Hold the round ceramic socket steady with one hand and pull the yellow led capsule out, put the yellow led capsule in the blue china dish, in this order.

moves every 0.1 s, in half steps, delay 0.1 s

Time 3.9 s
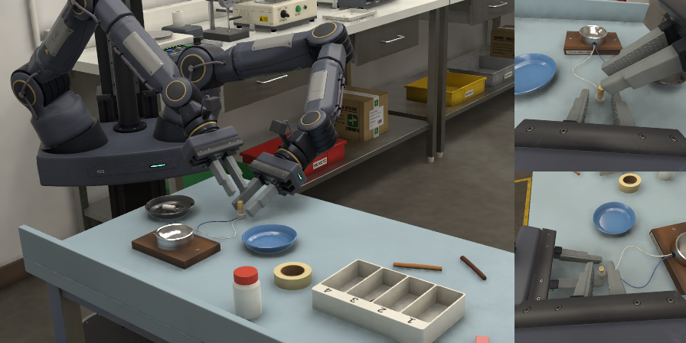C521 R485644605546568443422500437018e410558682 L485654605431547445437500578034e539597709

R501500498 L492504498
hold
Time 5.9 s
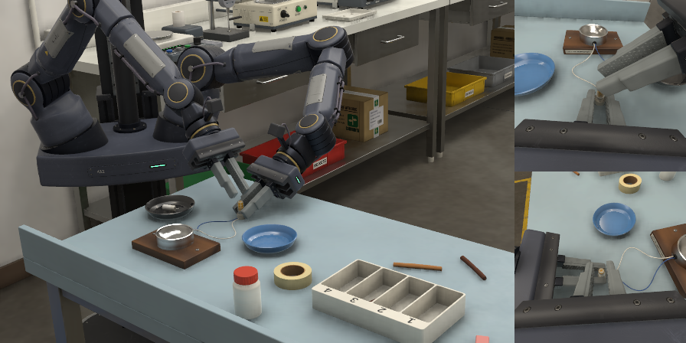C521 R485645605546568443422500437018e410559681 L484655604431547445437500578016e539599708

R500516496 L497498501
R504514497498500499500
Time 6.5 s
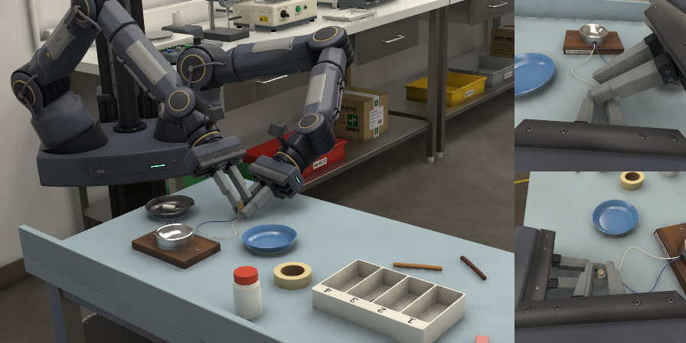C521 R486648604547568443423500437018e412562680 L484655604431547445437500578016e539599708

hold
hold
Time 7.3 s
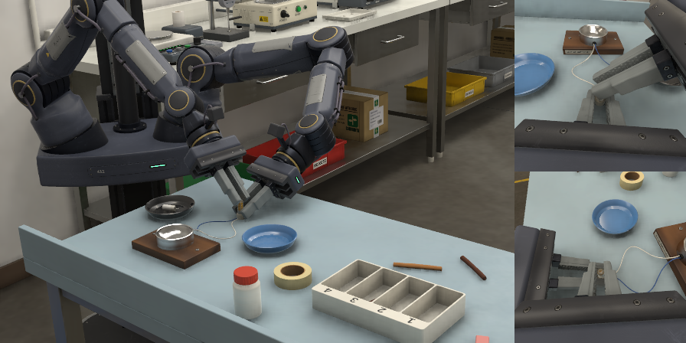C521 R486648604546568443423500437010e412561680 L484655604431547445437500578016e539599708

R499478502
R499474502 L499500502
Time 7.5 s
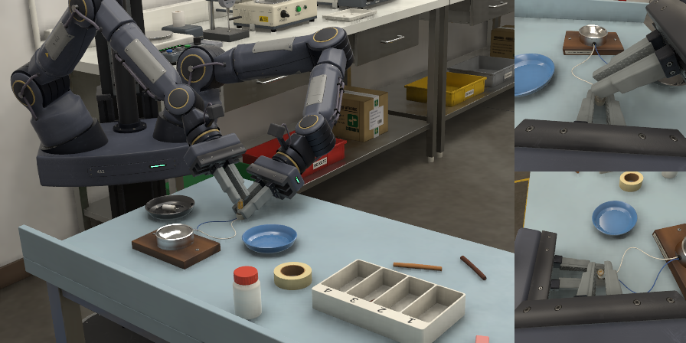C521 R486646603547568443423500437012e411561679 L484655604431546444437500578016e539599708

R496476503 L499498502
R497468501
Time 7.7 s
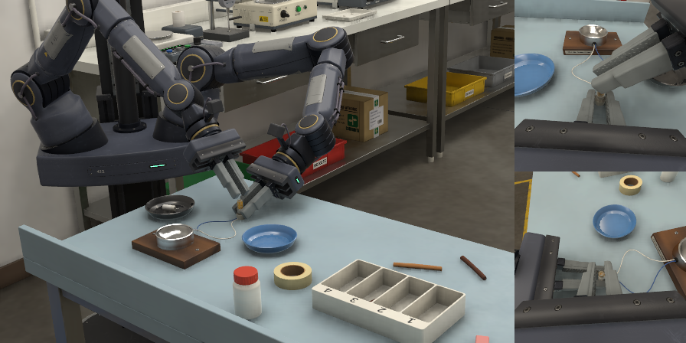C521 R486644603546568443423500437012e410560679 L484655604431547445437500578016e539599708

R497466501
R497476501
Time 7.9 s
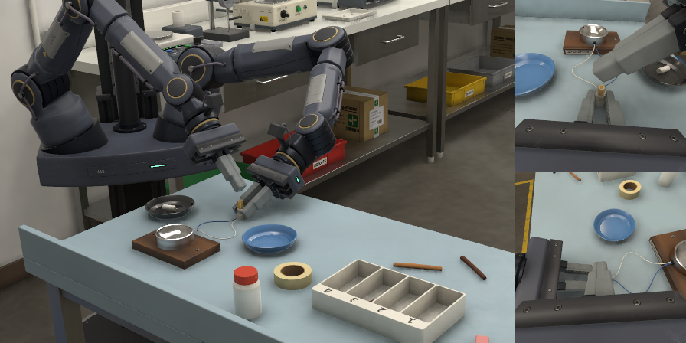C521 R486641603546568443423500437000e408558679 L484655604431547445437500578016e539599708

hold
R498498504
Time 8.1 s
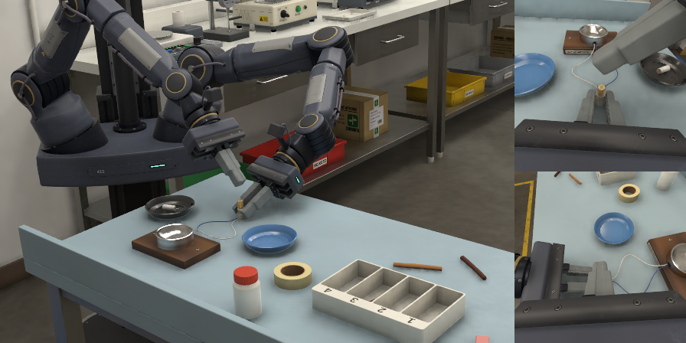C521 R486639603546568443423500437000e406557679 L484655604431547445437500578016e539599708

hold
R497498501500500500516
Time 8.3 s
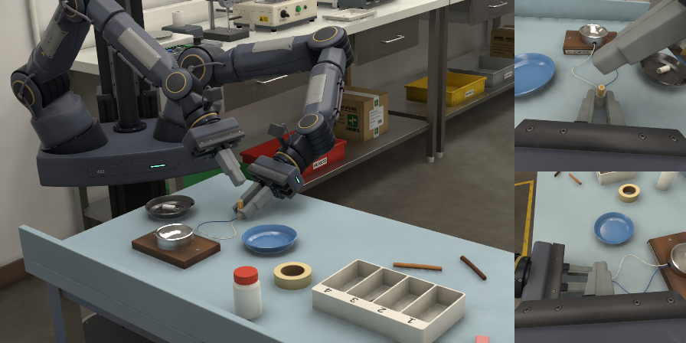C521 R486639604546568443423500437000e406557679 L484655604431547445437500578016e539599708

hold
hold
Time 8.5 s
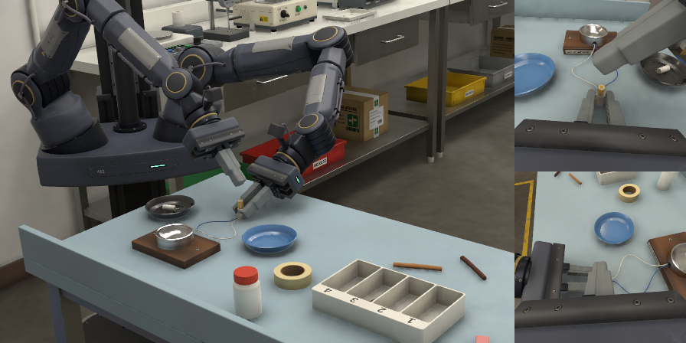C521 R486639603546568443423500437000e406557679 L484655604431547445437500578016e539599708

hold
hold
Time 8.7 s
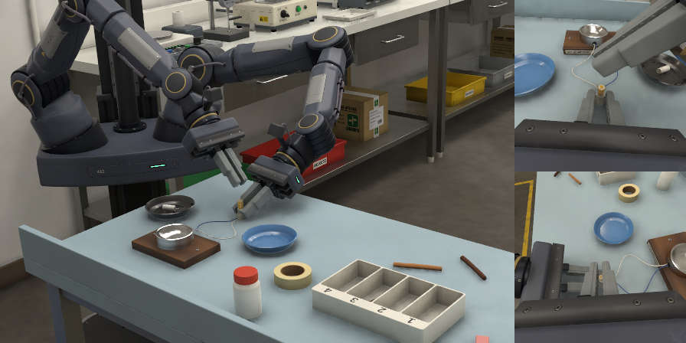C521 R486639603546568443423500437013e406557679 L484655604431547445437500578016e539599708

hold
R498500504
R499516502
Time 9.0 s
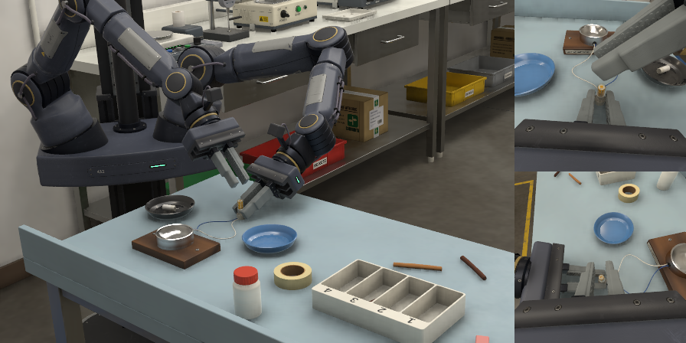C521 R486639603546568443423500437016e406557679 L484655604431547445437500578016e539599708

R499530502
R500538500
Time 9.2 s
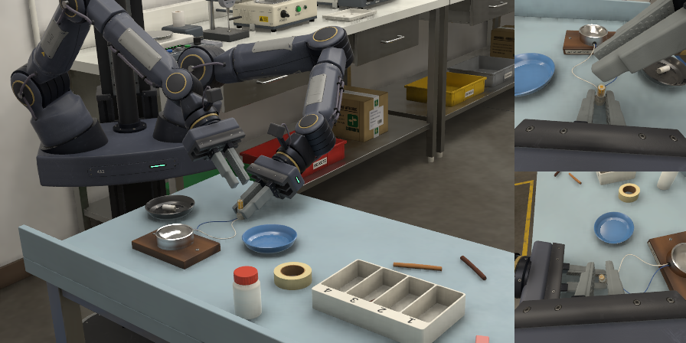C521 R486640603546568443423500437016e407558679 L484655604431547445437500578016e539599708

R499530502
R499528502
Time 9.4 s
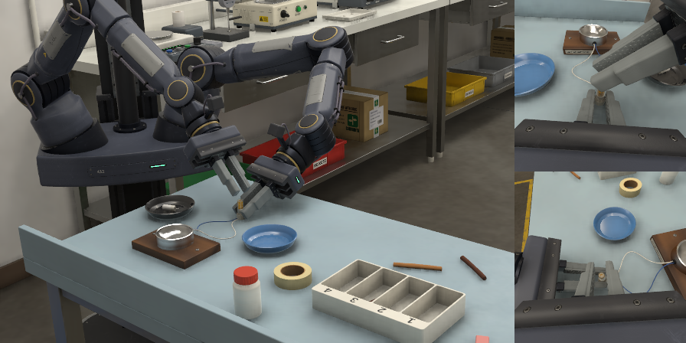C521 R486644603546568443423500437016e409560679 L484655604431547445437500578016e539599708

R497518501
R497510501
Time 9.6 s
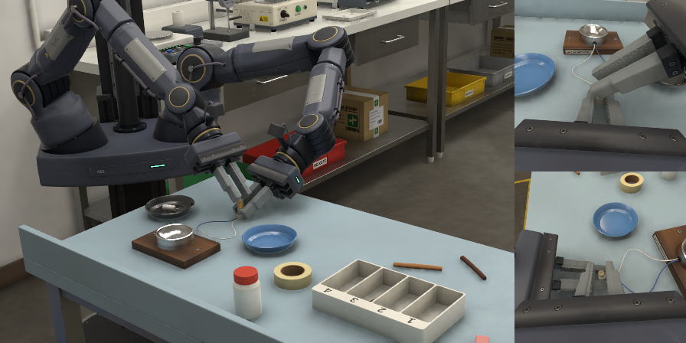C521 R486647603546568443423500437016e411561679 L484655604431547445437500578016e539599708

hold
R498498504
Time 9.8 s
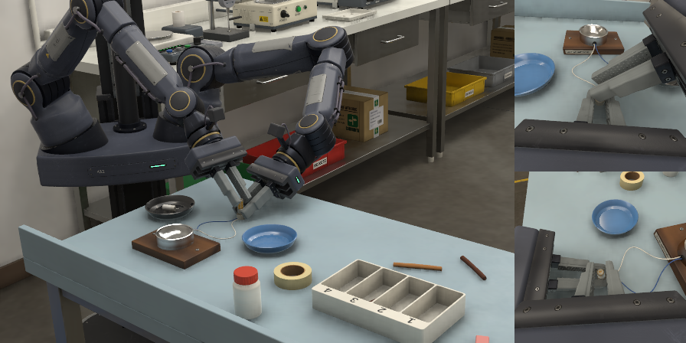C521 R486649603546568443423500437016e412562679 L484655604431547445437500578016e539599708

R498498504500502500484
hold
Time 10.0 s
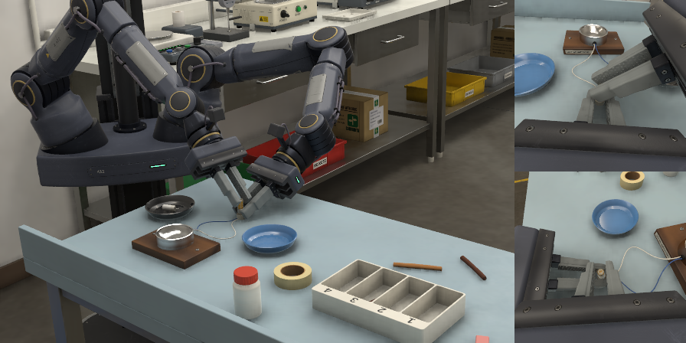C521 R486649603546568443423500437016e412562679 L484655604431547445437500578016e539599708

R497498501500500500500
hold
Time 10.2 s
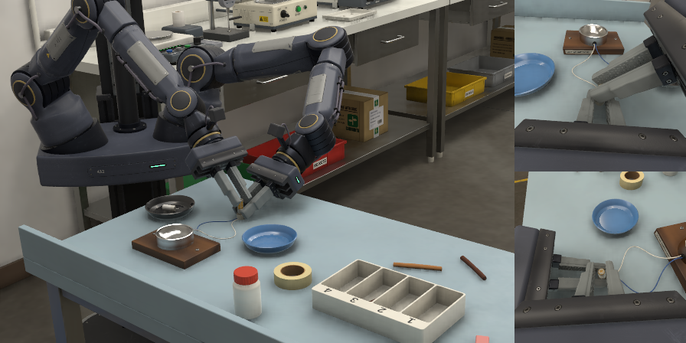C521 R486649603546568443422500437016e412562680 L484655604431547445437500578016e539599708

hold
hold
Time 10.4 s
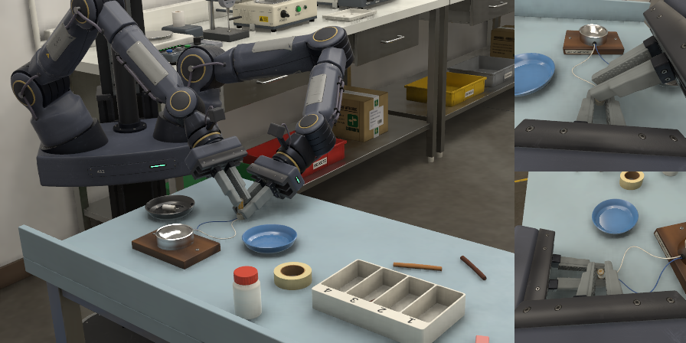C521 R486649603546568443422500437011e412562679 L484655604431547445437500578016e539599708

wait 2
R499494502 L497500501
R499492502 Le502510501
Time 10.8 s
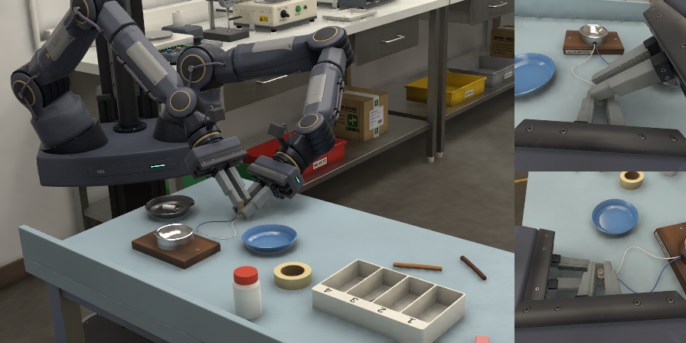C521 R486649603546568443422500437011e412562679 L484655604431547445437500578016e539599708

R499488502
R498486504
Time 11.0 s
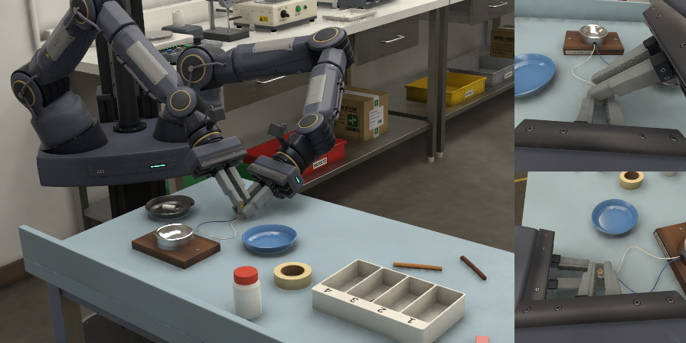C521 R486649603546569443422500437011e412562679 L484655604431547445437500578016e539600708

hold
R496496503
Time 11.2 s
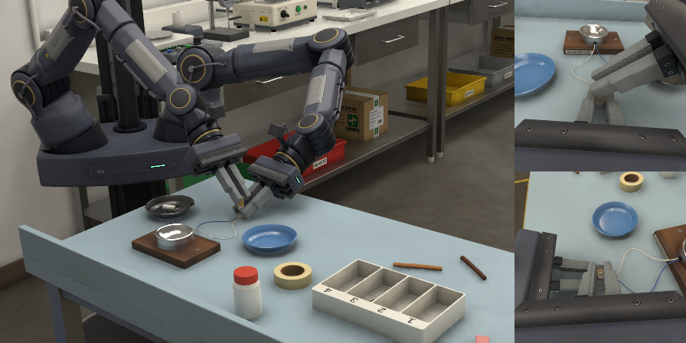C521 R486647603546568443422500437011e411561679 L484655604431547445437500578016e539600709

hold
hold
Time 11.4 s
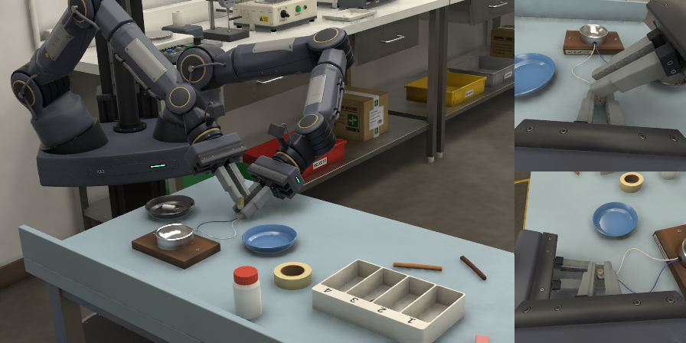C521 R486647603546568443422500437011e411561679 L484655604431547445437500578016e539600709

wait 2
R496484503
R498468504 L497498501
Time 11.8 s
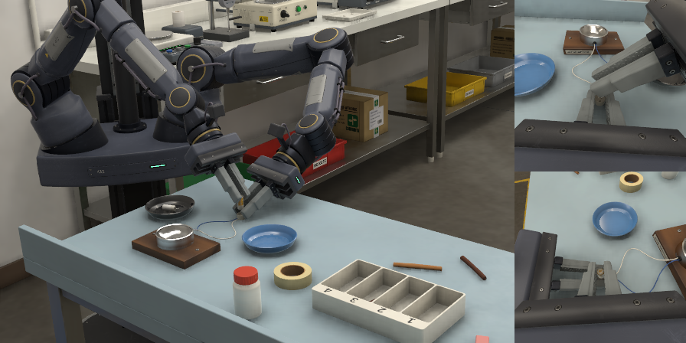C521 R486647603546568443422500437011e411561679 L484655604431547445437500578016e539600709

R497460501
R497464501
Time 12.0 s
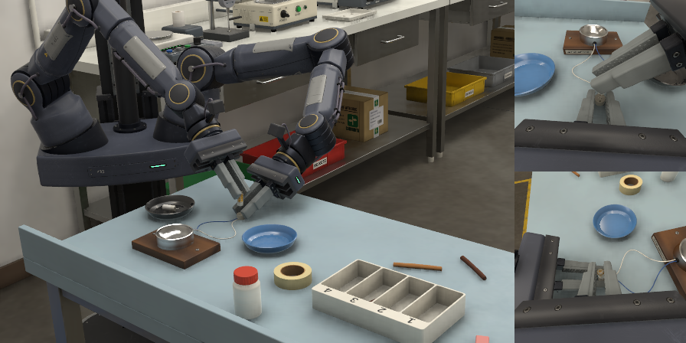C521 R486644603546568443422500437011e409560679 L484655604431547445437500578016e539600708

R497476501
hold
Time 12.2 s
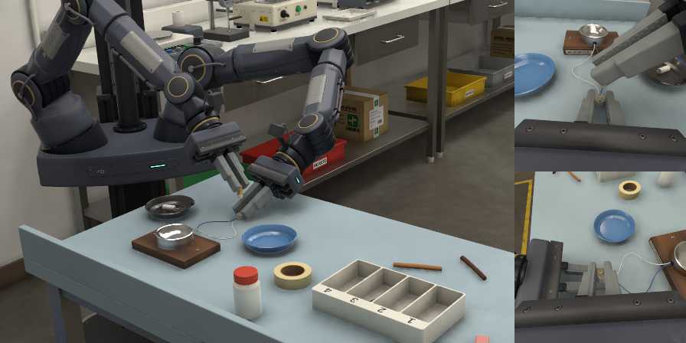C521 R486640603546568443422500437011e407558678 L484655604431547445437500578016e539600708

hold
hold
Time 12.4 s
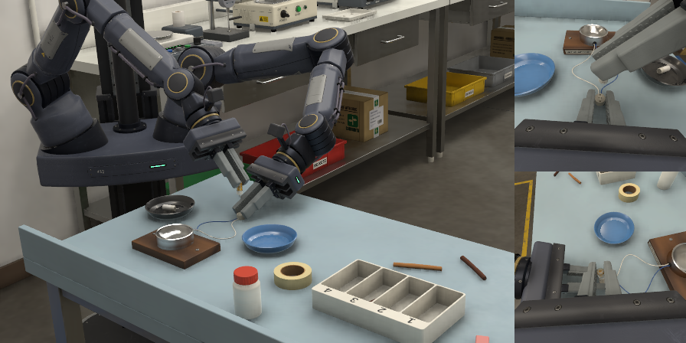C521 R486639603546568443422500437011e406558678 L484655604431547445437500578016e539600708

R501496494498500499500 L498498504500500500518
R505494485496500498500
R511490472495500496500
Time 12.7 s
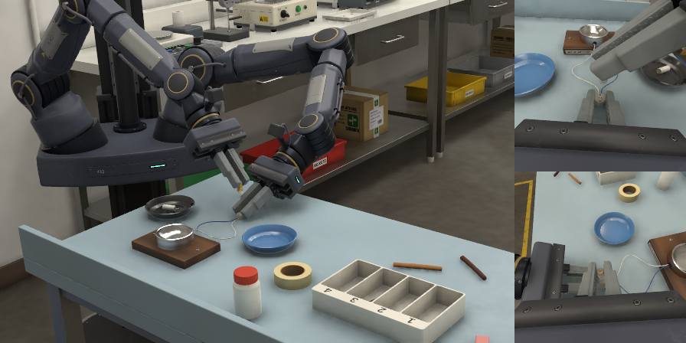C521 R486639603546568443422500437011e406558678 L484655604431547445437500578016e539600709

R514486460492500494500 L497498501
R518484449491500491500
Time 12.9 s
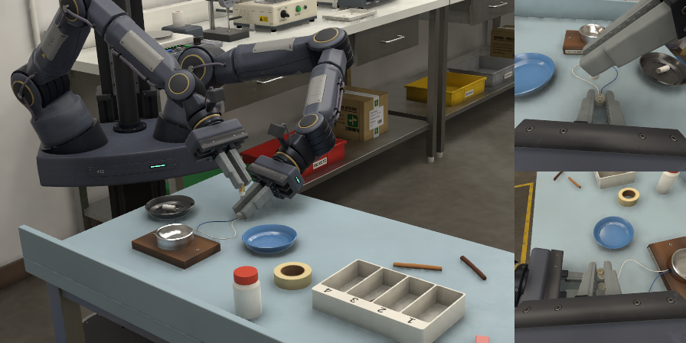C521 R488638600547567442422500437011e407560677 L484655604431547445437500578016e539600709

R524486441489500490500
R526492437489500490500
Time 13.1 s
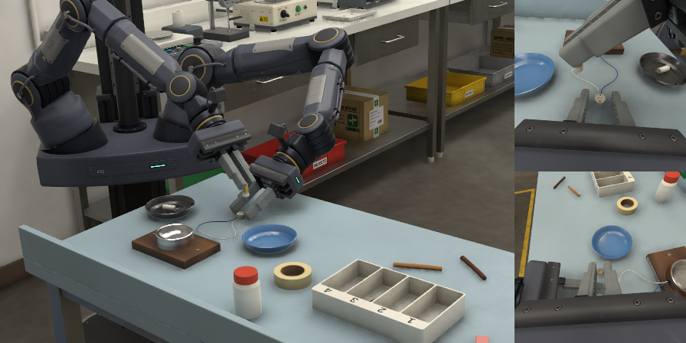C521 R490637595549564440422500437011e407563674 L484655604431547445437500578034e539600709

R527502438489500490500 L499496502
R524510441489500490500 L504482506
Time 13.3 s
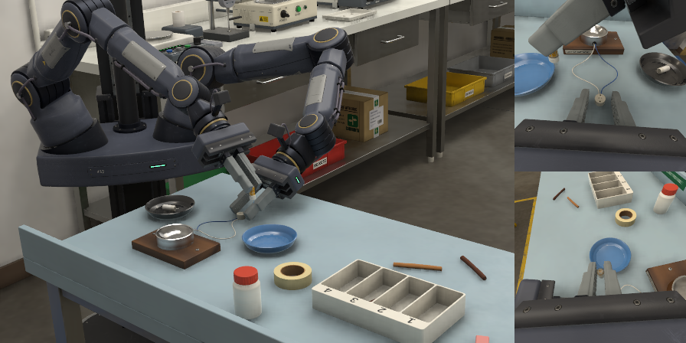C521 R493636588550560438422500437011e408568670 L484655604431547445437500578034e539600709

R523518442488500492500 L514466513
R520518450488500492500 L529446527502500496500
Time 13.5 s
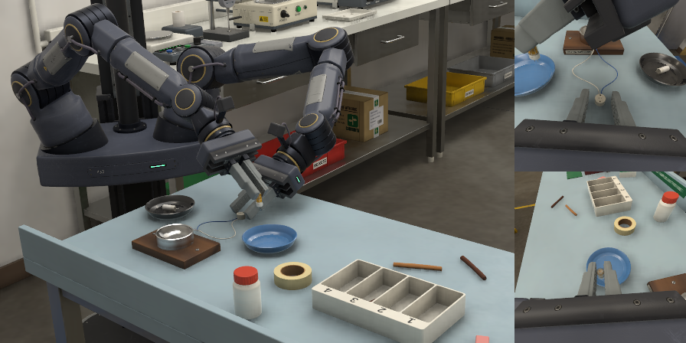C521 R496637581552556436422501437011e410574667 L484654604431547445437500578034e539599709

R517516459490500493500 L542436538504500495500
R511512472494500495500 L550434544506500492500
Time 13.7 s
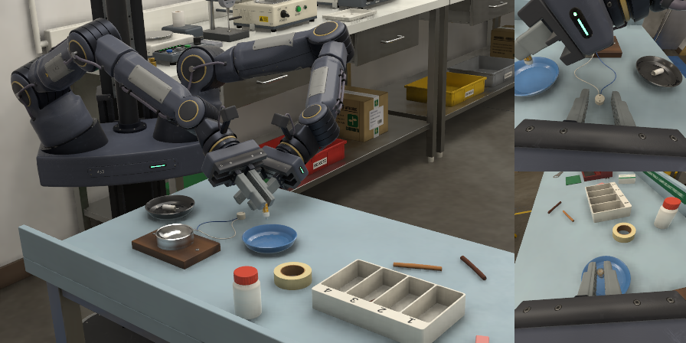C521 R498640575553552434422500437011e412582664 L487649607432548445437500578034e539595712

R506508483495500496500 L554442546507500490500
R502502492 L545454539507500490500
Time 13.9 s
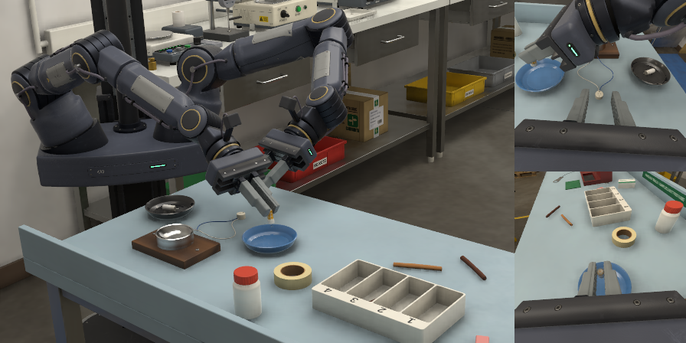C521 R500641572554550432422500437011e413587662 L492642611433551446437500578034e539588717

R498500499 L529470527505500494500
L514484513
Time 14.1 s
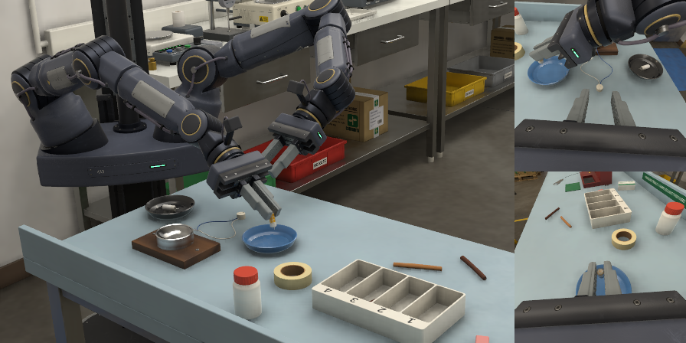C521 R500642571555548432422500437011e413589662 L498637615435554447437500578034e538582722

R496498503
hold
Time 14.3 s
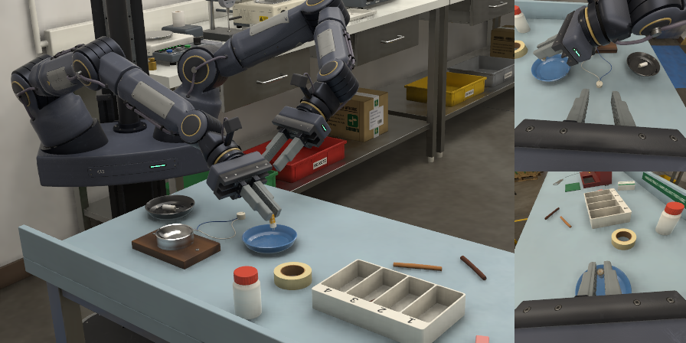C521 R500642571555548432422500437011e413589662 L500635617436556448437500578034e538580723

hold
hold
hold
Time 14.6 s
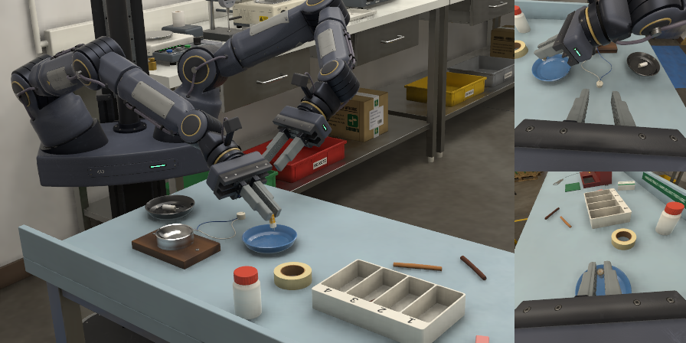C521 R500642571555548432422500437011e413589662 L500635617436556448437500578034e538580723

R497512501500500500508
R497526501
R496532503
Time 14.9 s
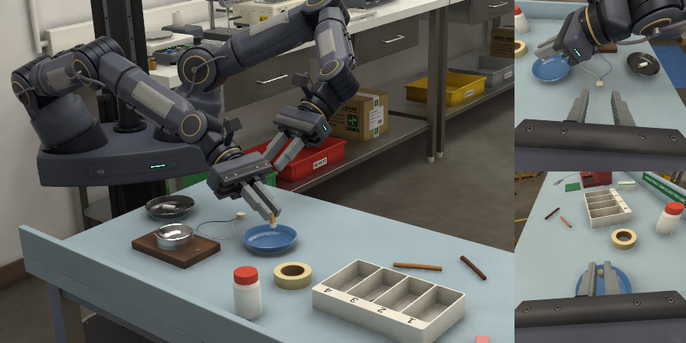C521 R500643571555548432422500437011e413590661 L500635617436556448437500578034e538580723

R495524506
R491516514
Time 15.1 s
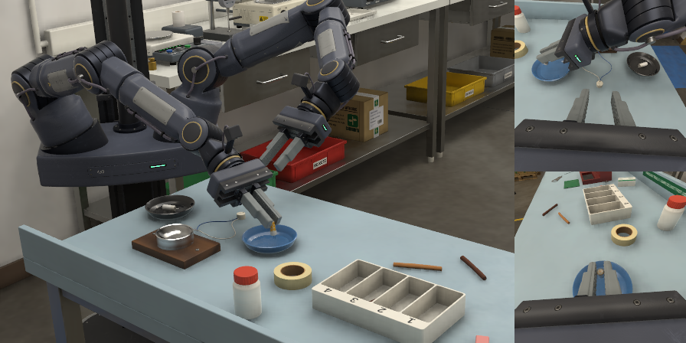C521 R500646570555548432422500437011e414592661 L500636617436556448437500578034e538580723

R488510516500500500508
R485510517
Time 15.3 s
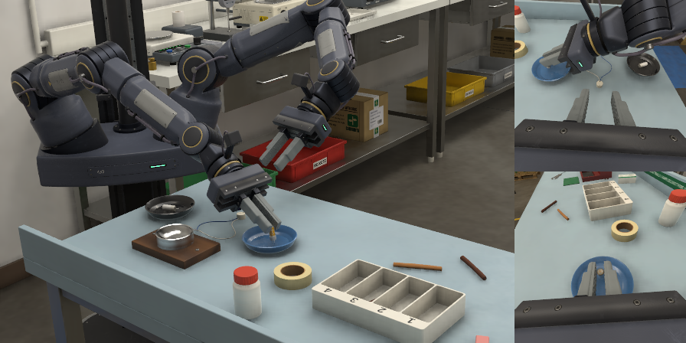C521 R500649571555548432422500437011e415591662 L500636617436556448437500578034e538580723

R485514517
R486520515502500501508
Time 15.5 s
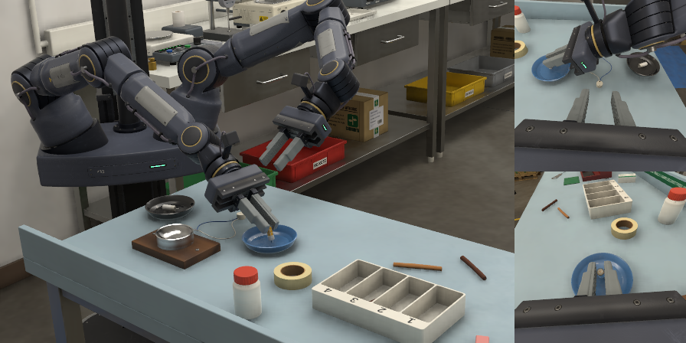C521 R499649573555548432422500437012e416589664 L500635617436556448437500578034e538580723

R490520511502500501516
R492512507500500500500
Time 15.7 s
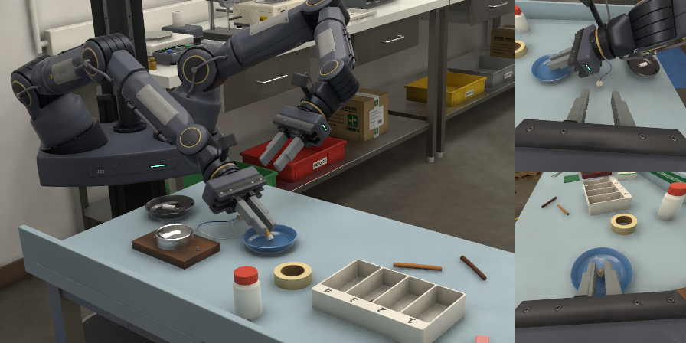C521 R497651574555548432422500437012e417588666 L500635617436556448437500578034e538580723

R496500505
hold
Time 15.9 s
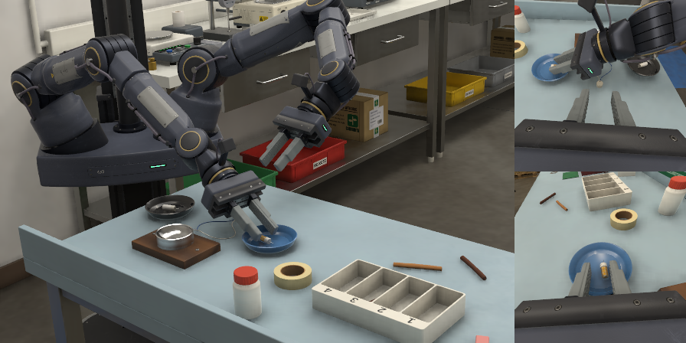C521 R497653575555549432422500437028e418588667 L500636617436556448437500578034e538580723

hold
hold
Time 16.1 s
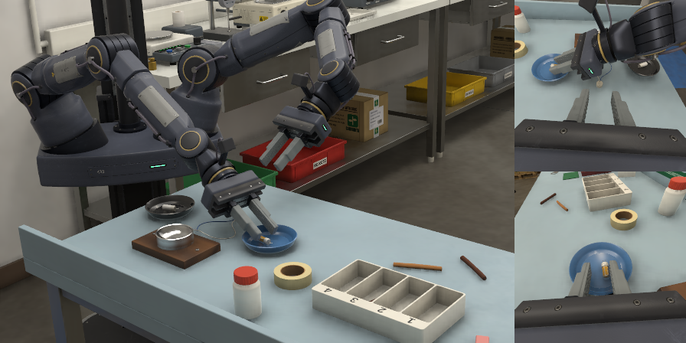C521 R497653575555549432422500437028e419588667 L500636617436556448437500578034e538580723

R494484508
R489468515
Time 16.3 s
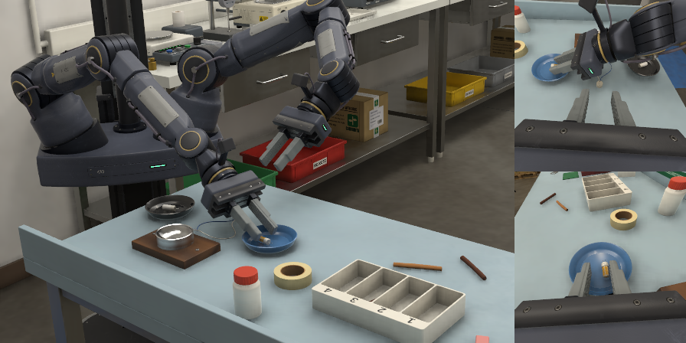C521 R497653575555549432422500437028e419588667 L500636617436556448437500578034e538580723

R481446526502500501500
R469436536505500504500
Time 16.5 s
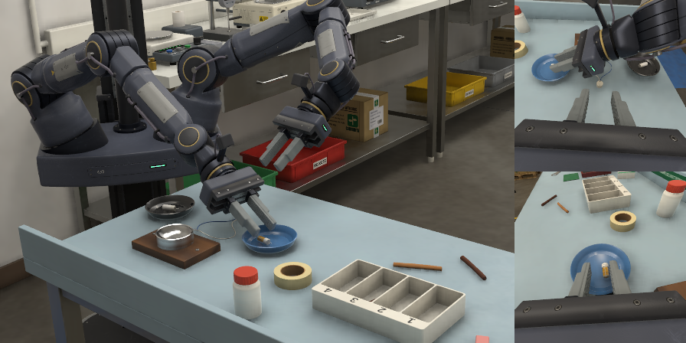C521 R496650576555548432422500437028e419584669 L500636617436556448437500578034e538580723

R461432545507500508500
R461440550511500510500e447422510
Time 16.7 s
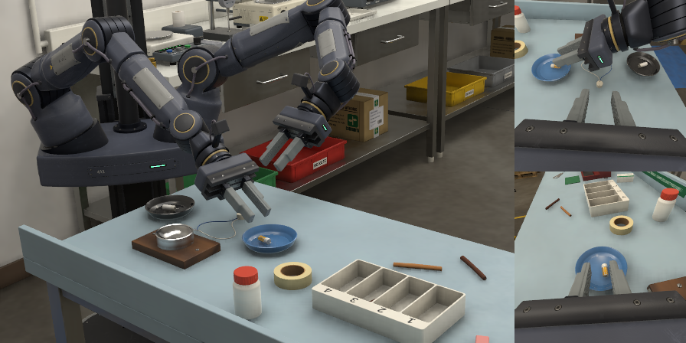C521 R493643579554550433422500437028e416576671 L500636617436556448437500578034e538580723

R469456543510500507500
R478470532506498505500
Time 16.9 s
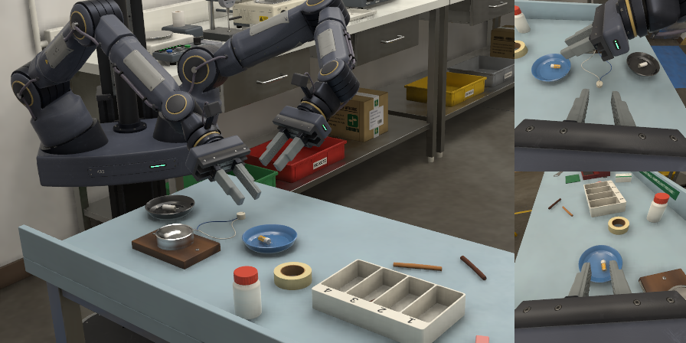C521 R489637584553554434422500437028e411567673 L500635617436556448437500578034e538580723

R488488516
R493494505502500501500
